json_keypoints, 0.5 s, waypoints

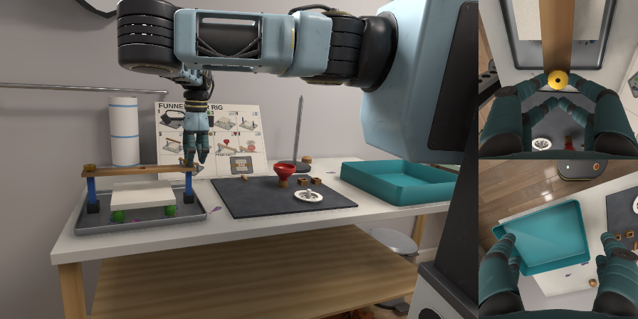R 441 -208 289, 0 0 -100, 0 100 0, 112, tips 19 -66 131, 19 66 131, -19 66 131, -19 -66 131. L 349 480 134, 0 0 -100, 95 32 0, 21, tips 19 18 131, 19 -19 131, -19 -7 127, -19 7 127. Base. Camera -390 389 338, 96 -4 -26, -3 -100 6
{"right": {"points": [441.5, -208.0, 408.5, 441.1, -273.9, 288.5, 441.2, -142.2, 288.5], "thumb": [18.6, -65.9, 131.2], "index": [18.6, 65.7, 131.2], "middle": [-18.6, 65.7, 131.2], "ring": [-18.6, -65.7, 131.2]}, "left": {"points": [349.1, 480.1, 253.5, 368.5, 486.8, 133.6, 329.8, 473.5, 133.5], "thumb": [18.9, 18.0, 130.7], "index": [18.6, -19.0, 130.6], "middle": [-18.6, -7.3, 127.5], "ring": [-18.6, 6.8, 127.1]}, "base": [0.0, 0.0, 0.000]}

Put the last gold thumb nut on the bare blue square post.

{"right": {"points": [441.5, -207.6, 408.9, 441.1, -273.7, 289.1, 441.2, -142.0, 288.8]}, "left": {"points": [327.9, 486.6, 252.9, 336.1, 476.1, 132.9, 319.9, 497.0, 132.9], "thumb": [18.8, 10.2, 127.5], "index": [18.6, -5.4, 125.8], "middle": [-18.6, -5.9, 127.0], "ring": [-18.6, 5.8, 126.1]}}
